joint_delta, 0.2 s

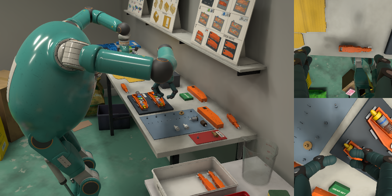R joints 89 51 -67 104 81 -89 -57, 473 -107 61, 1 1 -100, -64 77 1, 23, tips 0 -21 130, 12 19 130, -12 20 131. L joints 87 90 -70 133 -88 80 -26, 368 273 105, -1 0 -100, 0 -100 0, 126, tips 0 75 145, 12 -74 147, -12 -74 147. Torso joints 430. Base. Camera -22 -1415 661, 27 88 -39, 95 -30 -2

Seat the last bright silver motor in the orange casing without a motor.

R469558520450504513558501t500500500i500500500m500499500 L501500500500500501500500 B500500500
